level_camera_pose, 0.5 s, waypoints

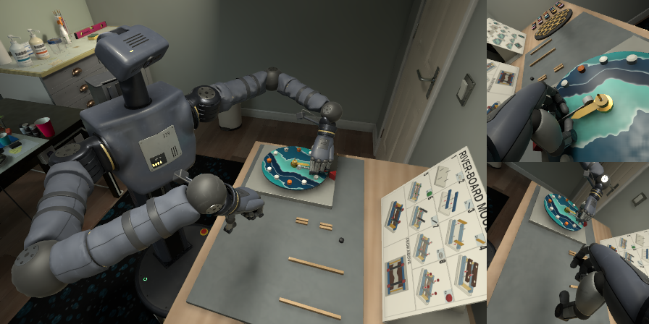R -32 559 443, 0 100 0, 62 0 78, 28, tips 16 18 106, 16 77 107, 6 44 74, -10 40 66, -21 39 59. L 218 689 759, -11 99 0, 29 3 96, 2, tips 18 -34 107, 18 -60 108, 6 -44 74, -9 -40 66, -21 -39 60. Base. Camera 742, -3 64 77, 100 5 0
R492640361500600500562500578028t500500500i500500500m500500500r500500500l500500500 L554672440489599500529503596002t500500500i500500500m500500500r500500500l500500500 B500500500

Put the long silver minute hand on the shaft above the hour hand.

L554672440489599500529504596000t500496500i501506500m501500500l501500499
